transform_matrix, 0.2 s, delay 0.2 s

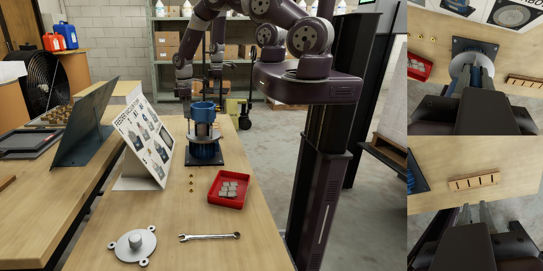R 272 -405 230, 0 0 -100, 1 -100 0, 20. L 418 -98 205, -5 0 -100, 1 -100 0, 23. Base. Camera 374 893 534, -2 -92 -40, -100 3 -1
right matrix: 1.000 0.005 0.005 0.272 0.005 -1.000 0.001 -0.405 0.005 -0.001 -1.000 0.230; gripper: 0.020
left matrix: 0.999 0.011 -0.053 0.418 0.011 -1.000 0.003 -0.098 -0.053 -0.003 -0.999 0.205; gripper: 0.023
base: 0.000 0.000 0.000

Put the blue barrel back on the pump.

right matrix: 1.000 0.005 0.006 0.272 0.005 -1.000 -0.001 -0.405 0.006 0.001 -1.000 0.230
left matrix: 0.998 0.010 -0.066 0.417 0.010 -1.000 0.003 -0.097 -0.066 -0.004 -0.998 0.199; gripper: 0.000
